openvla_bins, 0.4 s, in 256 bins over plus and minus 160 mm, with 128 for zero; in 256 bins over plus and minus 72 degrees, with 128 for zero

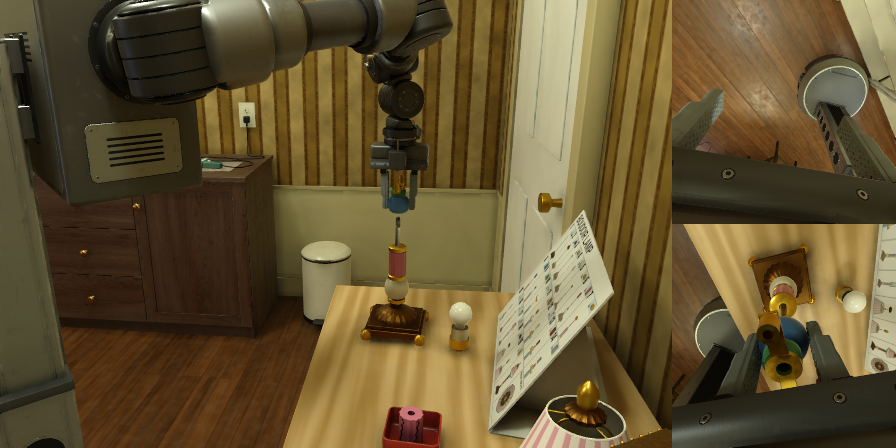R 128 -43 1173, 1 95 30, 97 6 -22, 43. L -405 -342 1383, 1 95 30, 59 24 -77, 110. Base. Camera 1364, -1 -95 -31

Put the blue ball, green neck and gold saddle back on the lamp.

128 138 132 128 128 128 90 128 128 128 128 128 128 255 128 128 128
